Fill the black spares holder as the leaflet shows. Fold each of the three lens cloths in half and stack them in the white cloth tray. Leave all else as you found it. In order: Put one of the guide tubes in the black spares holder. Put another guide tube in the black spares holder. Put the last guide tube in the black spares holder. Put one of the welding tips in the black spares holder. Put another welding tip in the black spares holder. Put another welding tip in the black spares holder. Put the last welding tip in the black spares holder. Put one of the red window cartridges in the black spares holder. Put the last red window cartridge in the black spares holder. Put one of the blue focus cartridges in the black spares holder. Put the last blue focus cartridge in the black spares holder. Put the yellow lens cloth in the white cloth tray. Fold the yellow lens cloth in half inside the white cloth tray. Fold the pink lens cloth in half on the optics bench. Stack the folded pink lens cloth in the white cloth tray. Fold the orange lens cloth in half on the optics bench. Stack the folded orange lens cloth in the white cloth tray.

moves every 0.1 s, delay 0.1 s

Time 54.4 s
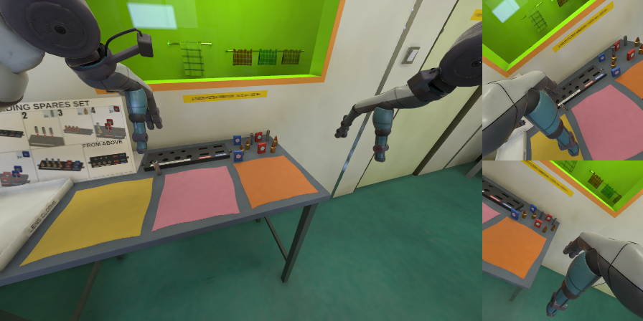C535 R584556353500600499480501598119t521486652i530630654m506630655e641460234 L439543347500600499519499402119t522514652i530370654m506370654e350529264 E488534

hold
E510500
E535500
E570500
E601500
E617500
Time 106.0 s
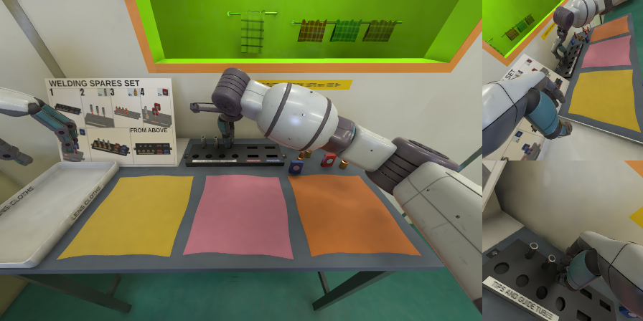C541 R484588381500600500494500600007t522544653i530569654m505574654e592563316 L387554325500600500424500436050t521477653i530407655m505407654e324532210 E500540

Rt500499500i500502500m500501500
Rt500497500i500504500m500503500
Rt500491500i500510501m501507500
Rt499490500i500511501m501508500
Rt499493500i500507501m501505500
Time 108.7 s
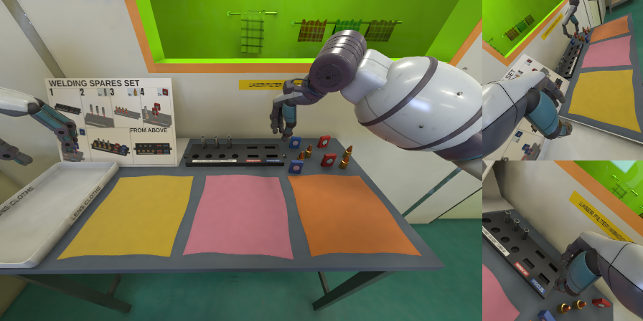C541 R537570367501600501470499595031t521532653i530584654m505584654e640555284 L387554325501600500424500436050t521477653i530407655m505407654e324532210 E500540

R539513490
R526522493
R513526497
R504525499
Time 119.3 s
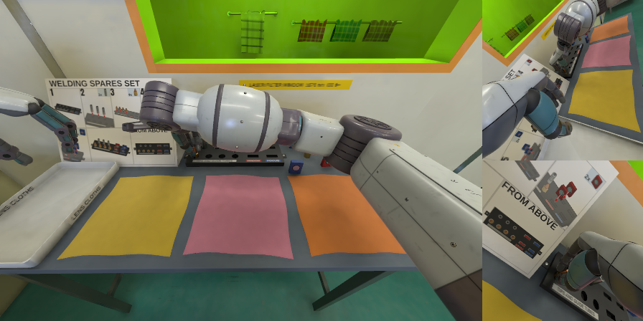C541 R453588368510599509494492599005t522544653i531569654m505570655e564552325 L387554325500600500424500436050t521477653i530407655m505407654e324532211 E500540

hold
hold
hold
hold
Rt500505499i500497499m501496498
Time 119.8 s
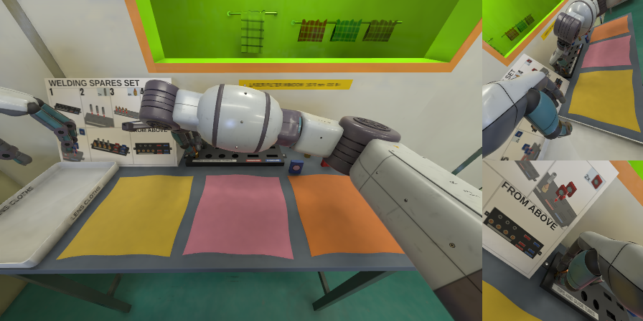C541 R453587368510599509494492599005t522544653i530569654m505570655e564553325 L387553325500600500424500436050t521477653i530407655m505407654e324532210 E500540

Rt500499500i500501500m500501500
hold
Rt500499500i500501500m500501500
Ri500501500m500501500
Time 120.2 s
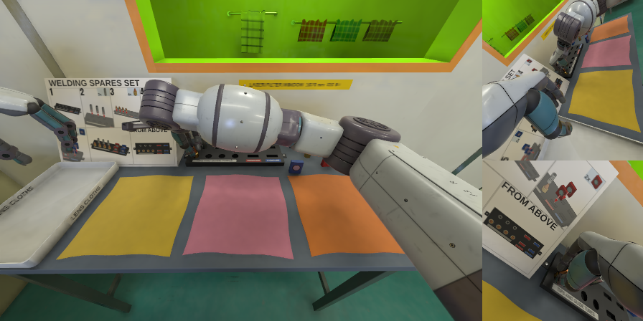C541 R453587368510599509494492599008t522542653i530571654m505572655e564553325 L387553325500600500424500436050t521477653i530407655m505407654e324532210 E500540

Rt500499500i500502500m500502500
Rt500494500i500506500m500506500
Rt500492500i499508500m500509499
Rt500495500i499506500m501505499
Rt500499500
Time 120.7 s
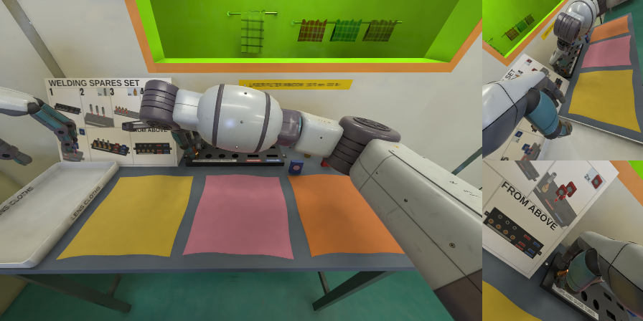C541 R453587368510599509494492599021t522536653i530577654m505579655e564553325 L387553325500600500424500436050t521477653i530407655m505407654e324532210 E500540

Rt500502500
Rm500499500
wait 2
R500496500t500497500i500503500m500503500
R500491500t500495500i500505500m500505500
R500484499
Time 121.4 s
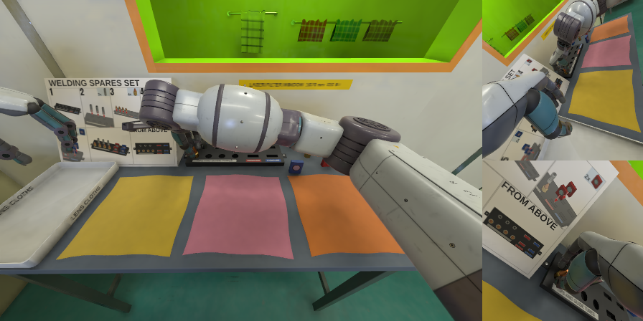C541 R453587368510599509494492599022t522537653i530579654m506579655e564553325 L387553325500600500424500436050t521477653i530407655m505407654e324532210 E500540

R500479499e499485502
R501471500t500499500e502468503
R505467500e506462502
R520469501e520472498
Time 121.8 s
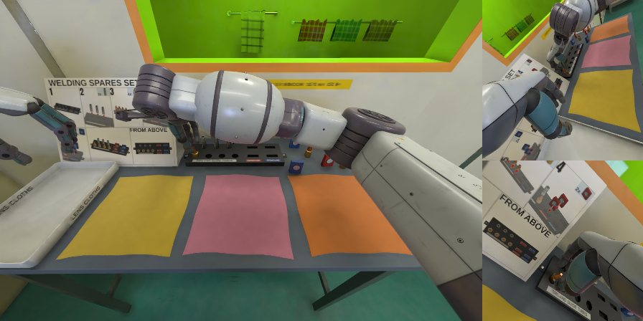C541 R454579368510599509494492599031t522533653i530584654m506584655e564546326 L387553324500600499424500436050t521477653i530407655m505407654e324532210 E500540

R537479502500501500500e533488495
R551489504500502501500e544498492
R555497504499502501500e550503489
R556500504499502501500e550503486
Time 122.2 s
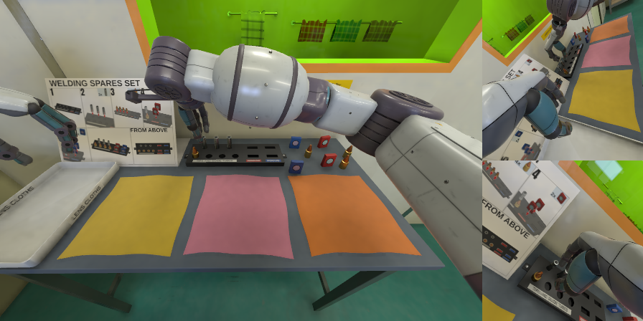C541 R466570368510599510495491599031t522532653i530584654m506584655e576539324 L387553325501600500424500436050t521477653i530407655m505407654e324532211 E500540

R556500503499502500500e551503483
R556500503499503500500e550503481
R556500503e548503479
R556501503500503500500e546504478
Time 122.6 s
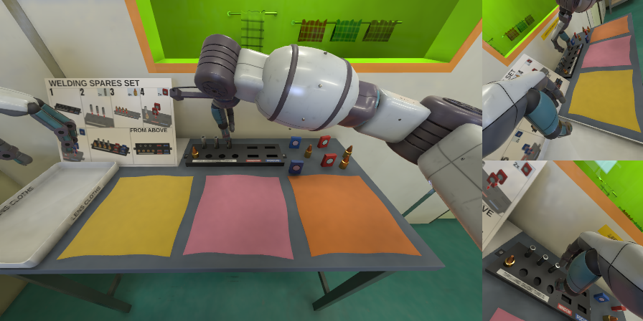C541 R489570370509599509498492600031t522532653i530584654m506584655e596541318 L387554325501600500424500436050t521477653i530407655m505407654e324532210 E500540

R556500504500503500500e545503476
R556500504499503500500e544502474
R556499504499502501500e543501471
R556500503499502501500e543501469
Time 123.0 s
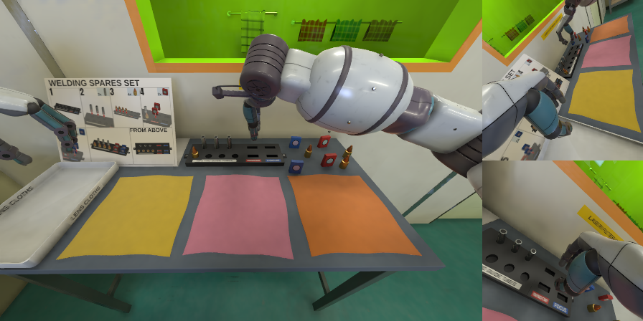C541 R511570371509599508501492600031t522532653i530584654m506584655e615542307 L387553325501600500424500436050t521477653i530407655m505407654e324532210 E500540

R557500503500503500500e541501468
R557500503500503500500e538501467
R556500503e535507466
R556500503499502501500
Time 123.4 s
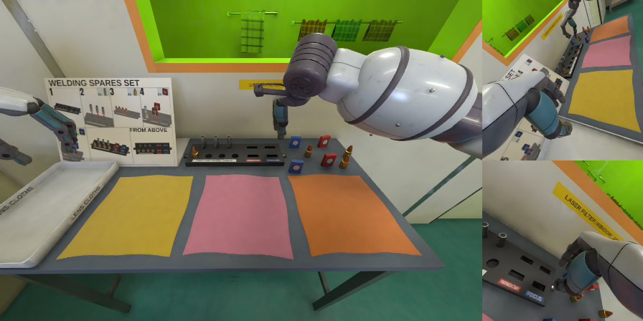C541 R534570372508599508505492600031t522532653i530584654m506584655e631542294 L387553325501600500424500436050t521477653i530407655m505407654e324532210 E500540

R555502503500503501500
R550509504
R541520503
R525530502e514508480
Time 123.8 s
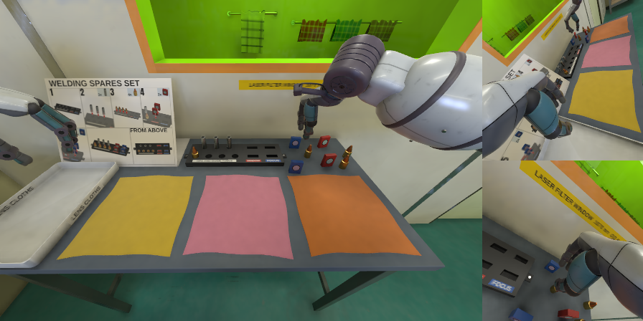C541 R557572373507599507508492599031t522532653i530584654m506584655e646547278 L387554325501600500424500436050t521477653i530407655m505407654e324532210 E500540

R511534501e506510489
R501532500e502510495
R500526500e500510497
R500519500e500506498
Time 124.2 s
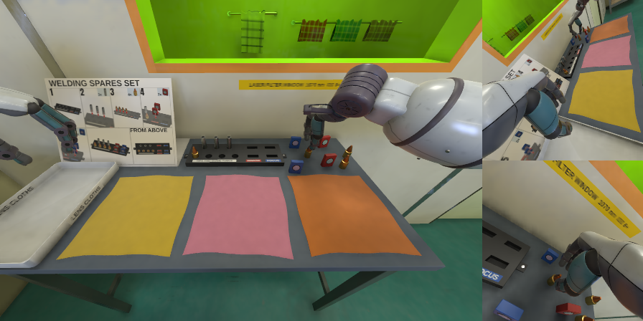C541 R562583373507599507508493599031t522532653i530584654m506584655e648550274 L387553325500600500424500436050t521477653i530407655m505407654e324532210 E500540

R500513500500500500500
hold
hold
R500500500
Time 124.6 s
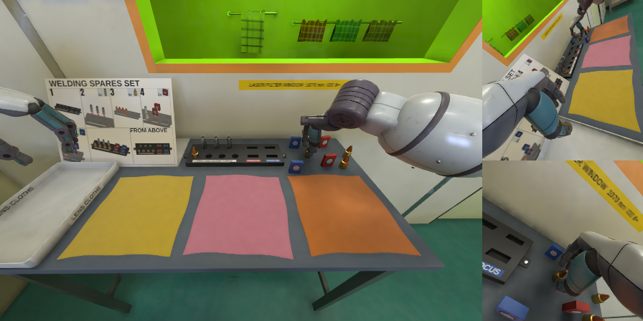C541 R562589373507599507508493599031t522532653i530584654m506584655e648552274 L387554325500600500424500436050t521477653i530407655m505407654e324532210 E500540

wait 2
Rt500504500i500498500m500496500
Rt500505500i500496500m500495500
Rt500505500m500495500
Rt500504500i500496500m500495500
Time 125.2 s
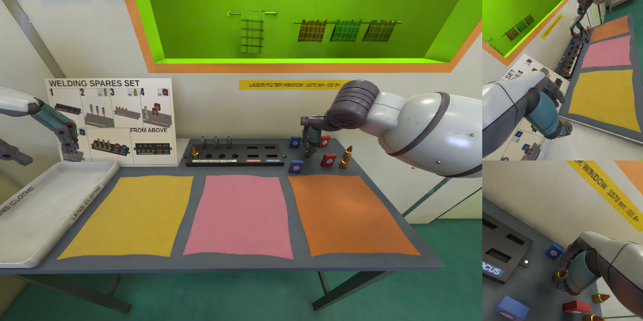C541 R562589373507599507508493599025t522535653i530582654m506581655e648552274 L387554325500600500424500436050t521477653i530407655m505407654e324532210 E500540

Rt500504500i500496500m500495500
Rt500504500m500495500
Rt499504500i500496500m500495500
Rt499499500i500496500m500495500
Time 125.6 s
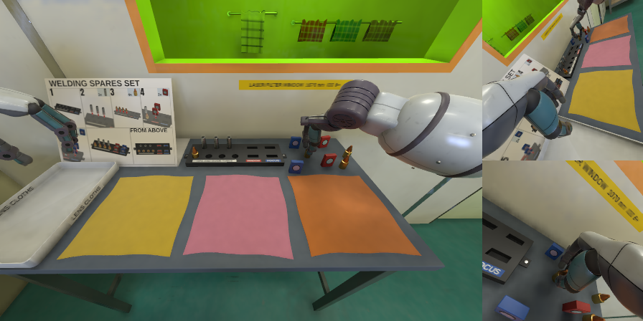C541 R562589373507599507508493599015t522540653i530577654m506575655e648552274 L387554325500600500424500436050t521477653i530407655m505407654e324532210 E500540

Ri500496500m500495500
Rt500498500i500496501m500499500
Ri500496501
Ri500495500
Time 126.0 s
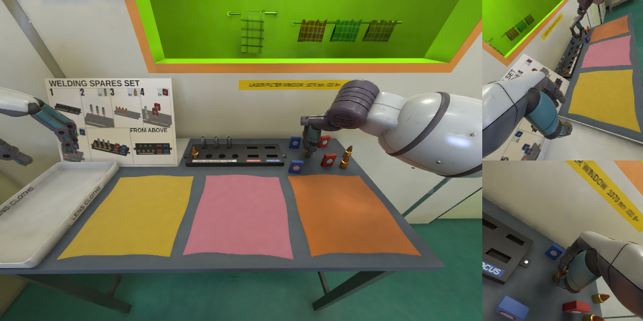C541 R562589373507599507508493599012t521539653i529573655m506570655e648552274 L387554325500600500424500436050t521477653i530407655m505407654e324532210 E500540

Rt500503499i500497499m500498499
Rt501507498i500495498m500497499
Rt501508498
Rm500497499
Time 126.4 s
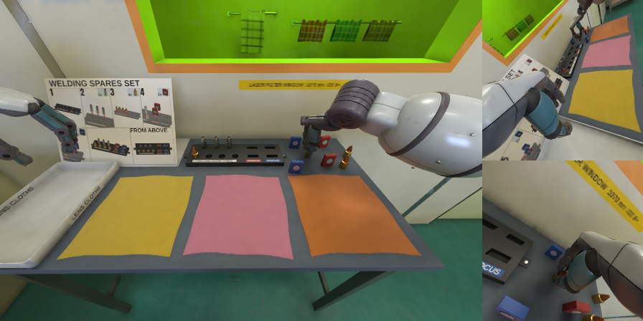C541 R562589373507599507508493599009t521540653i530570655m506570654e648552274 L387554325500600500424500436050t521477653i530407655m505407654e324532210 E500540

Rt500507499
Rt500508498i500495498m500496498
Rt500509498i500494498
R500499500m501495498
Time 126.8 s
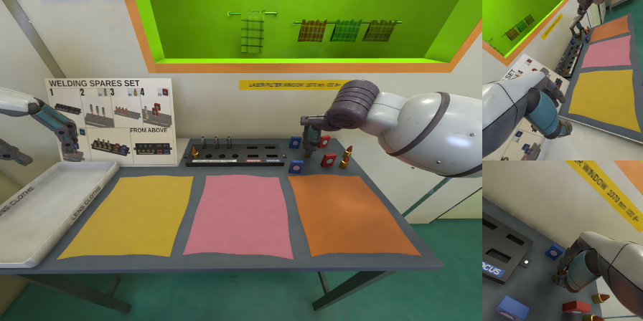C541 R562589373507599507508493599007t521541653i530569654m505570655e648552274 L387554325500600500424500436050t521477653i530407655m505407654e324532210 E500540

R500496500t501509498
R500492500
R500486500
R500480500
